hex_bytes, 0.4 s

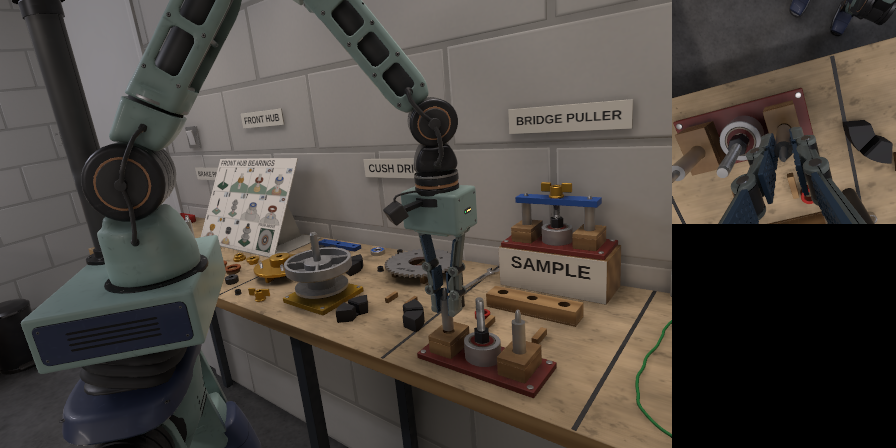R 127 340 675, 0 100 1, -72 -1 69, 17. Base. Camera 436, -4 27 96, 99 14 0

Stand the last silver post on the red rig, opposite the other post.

7F47FD88A800800800FFF800800800
